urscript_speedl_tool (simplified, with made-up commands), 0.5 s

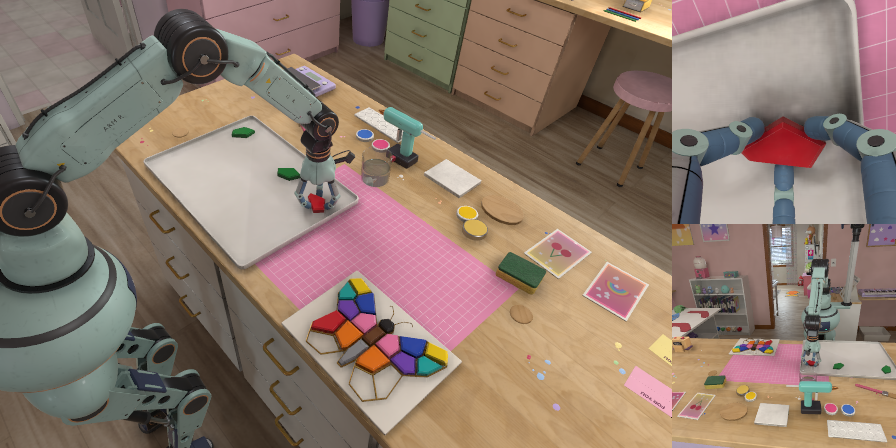R -26 872 946, 0 100 0, -7 0 -100, 40, tips 0 -27 146, 24 14 146, -25 14 147. Base. Camera 891, 2 71 70, 100 -2 0

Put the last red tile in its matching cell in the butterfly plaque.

speedl(in_tool([0.010, 0.026, -0.056, -0.01, 0.01, -0.12]), a=5)
rq_move(212)
set_thumb([0.000, 0.006, 0.000])
set_index([-0.007, -0.003, -0.002])
set_middle([0.008, -0.004, -0.002])
set_base([0.000, 0.000, 0.000])
